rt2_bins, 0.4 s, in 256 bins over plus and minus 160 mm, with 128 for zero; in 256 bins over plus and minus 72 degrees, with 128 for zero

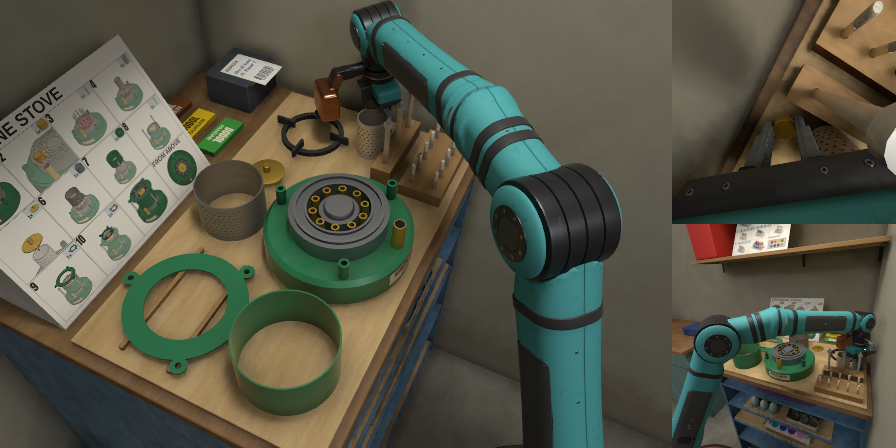R 462 -728 34, -11 -5 -99, -46 89 0, 29. Camera 366 248 827, 13 -64 -75, -98 -20 0

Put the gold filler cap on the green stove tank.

0 128 128 133 128 128 128 199
